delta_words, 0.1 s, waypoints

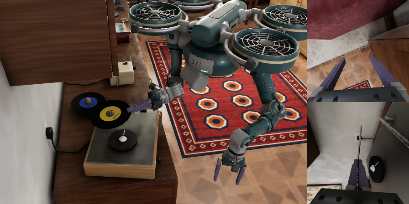R -90 800 960, -87 12 -48, 11 99 6, 1. L 312 1012 775, -7 100 -5, -99 -6 14, 80. Camera 1776, 1 62 79, 100 -1 0

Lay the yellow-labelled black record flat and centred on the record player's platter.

R right 29 down 9 near 39 ccw 1 close 1 L right 0 tipaway 0
